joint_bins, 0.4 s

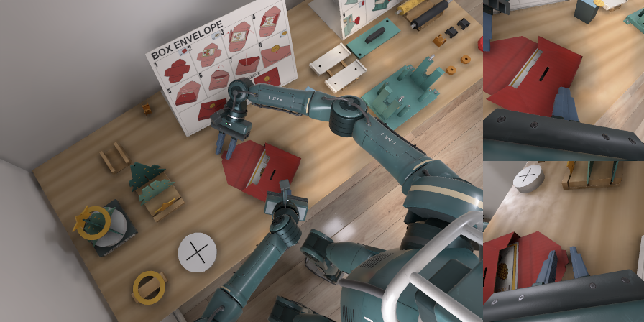R joints 64 31 -72 41 -62 79 -89, 572 -198 837, -9 70 -71, 99 1 -11, 26. L joints 76 5 -107 103 -139 42 46, 351 -182 860, 21 -64 -74, -95 -31 -1, 0. Torso joints 398. Base. Camera 355 80 1871, 14 -26 -96, -88 -48 0

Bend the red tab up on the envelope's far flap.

125 135 128 142 128 124 133 60 128 128 128 128 128 128 128 1 128 128 128 128
